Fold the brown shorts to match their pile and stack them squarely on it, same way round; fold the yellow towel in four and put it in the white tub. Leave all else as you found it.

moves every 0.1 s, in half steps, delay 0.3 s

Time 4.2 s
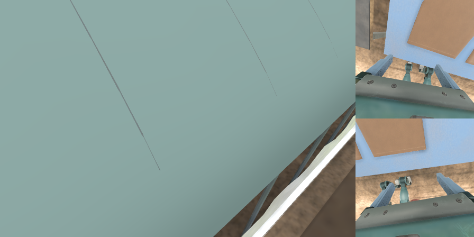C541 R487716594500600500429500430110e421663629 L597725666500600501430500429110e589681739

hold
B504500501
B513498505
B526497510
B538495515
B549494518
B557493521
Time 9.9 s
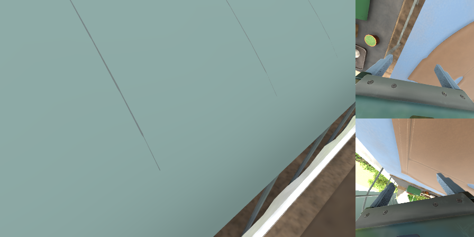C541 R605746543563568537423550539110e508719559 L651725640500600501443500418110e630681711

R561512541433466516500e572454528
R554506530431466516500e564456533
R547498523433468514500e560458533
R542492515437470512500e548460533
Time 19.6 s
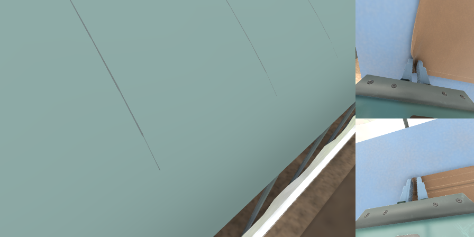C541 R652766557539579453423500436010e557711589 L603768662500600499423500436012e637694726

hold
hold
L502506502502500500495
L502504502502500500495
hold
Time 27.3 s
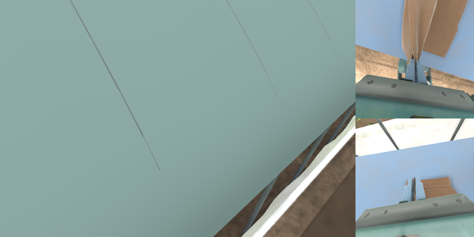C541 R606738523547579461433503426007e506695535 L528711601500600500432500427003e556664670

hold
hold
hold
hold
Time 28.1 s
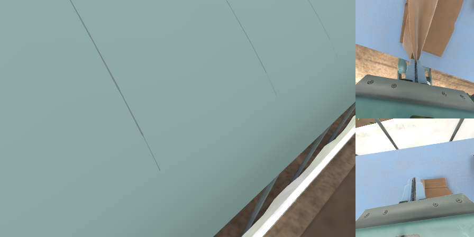C541 R604738521547579461433503425007e504695533 L525711599500600500433500426003e553664668

hold
hold
R495504495500502500500 L493508493500502500500
R490508487500506498500 L484516484
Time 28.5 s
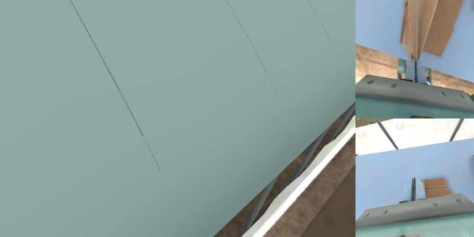C541 R604738521547579461433503425007e504695533 L525711599500600500433500426003e553664668

R485516480502510496500 L475528475500504500500
R483520476502510496500 L468538470500506500500
R483522478503510496500 L466544468500506502500
R483520480503508496500 L468544470500506502500
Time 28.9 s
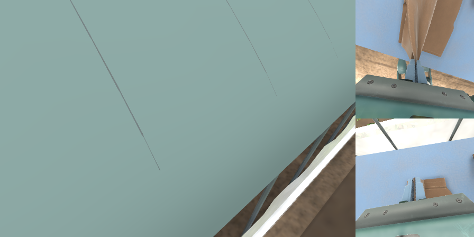C541 R603739520547579460431504427007e502696531 L523713596501600500432500427003e552664664

R486520482505506493500 L468544470
R486522484509506493500 L466544472500504500500
R486522484511504493500 L468546472500504500500
R488522485509504491500 L469546474500504500500e486512463
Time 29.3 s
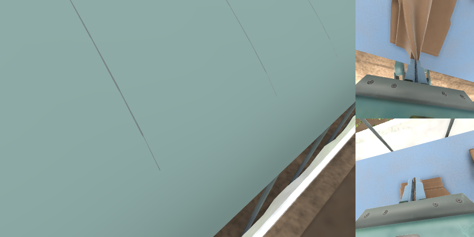C541 R599743515547578459427508432007e499698527 L516723590500600500428500430003e551668655

R488522487509504491500 L469548476500504500500e484512464
R488522487509504491500 L469548476500504500500e486518463
R488524487509502493500 L471550477498504500500e488522465
R488526487507500493500 L473554479500504500500e488522467
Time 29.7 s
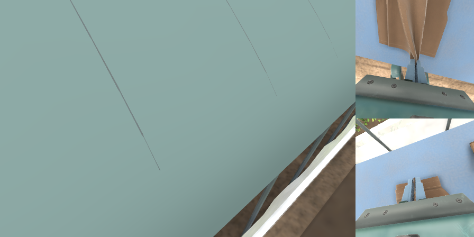C541 R597748512550578463425517436007e494701522 L510733584500600500426501432003e547671646

R489528489507500493500 L476554481500504502500e486522467
R491528489507500495500 L478554481
R491526489507500495500 L480556482500502500500
R493526491507500493500 L480556484500504500500
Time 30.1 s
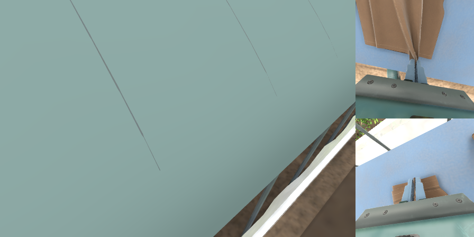C541 R594753509554577467426525438007e489704518 L504744579500600500425501434003e544676639

R493524493505500493500 L482552488
R496520497 L487544490
R496514497502500498500e494500497 L491534493
R498510498502500498500 L494524497
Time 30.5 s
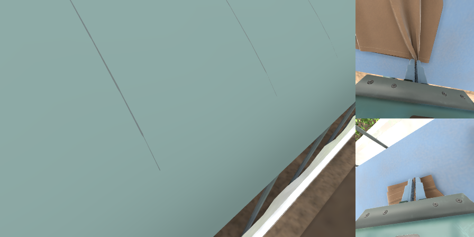C541 R592759507557577471427532439007e486708516 L499756575500600501423500436003e542682633

R500504498 L496512498
L498504500
hold
L500500502500500500500
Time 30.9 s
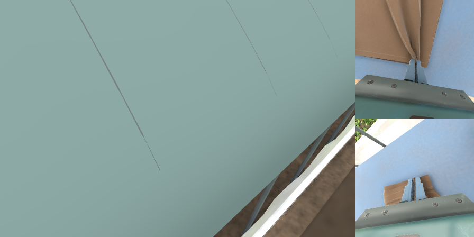C541 R591762507559576472428534440006e485708515 L498762574500600500423500436003e541684630

L500498502
R504494502 L502488504
R507486505 L507474507
R509476509 L514458512
R511470509 L518448516
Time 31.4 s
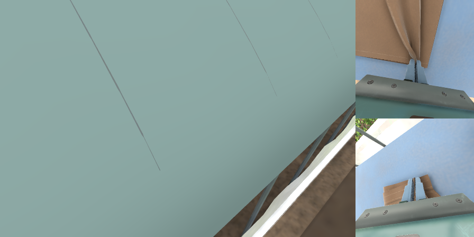C541 R591762507559576472428534440006e485708515 L498762574500600500423500436003e541684631

R513468509 L520444518e512468531
R513470510 L522444519
R516470512 L523446521
R516472512 L525446521
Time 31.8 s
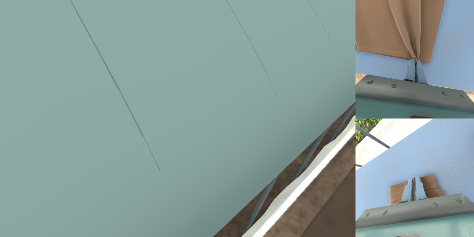C541 R593756509559576472428534440006e487706516 L502752577500600500423500436003e544679636

R515474510 L527448523
R515474510 L527448523
R516474512 L527450525
R516476512 L529450525
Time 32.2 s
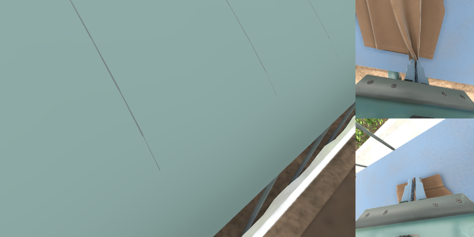C541 R597750511559576472428534440006e490704518 L507740582500600500423500436003e547674644

R516478514 L529452527
R516478512 L532452528e509478539
R516478512 L532454528
R518476514 L534456528
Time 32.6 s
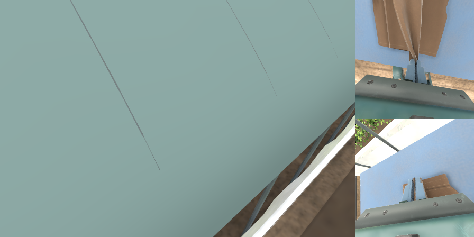C541 R600745514559576472428534440006e493702521 L513729587500600500423500436003e550670652

R520478516 L536458530502500498500
R522478517e519482522 L538458532503500496500
R522478517e521484524 L538460534505500495500
R522476517 L538464534505500495500
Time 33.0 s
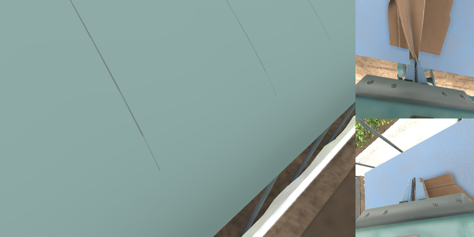C541 R604740517559576472428534440006e497700524 L520720593501600500423500436003e553667660

R522480517 L536468532505500493500
R522482517 L532474528505500493500
R516488514 L525482523
R511492509 L518488516504500498500
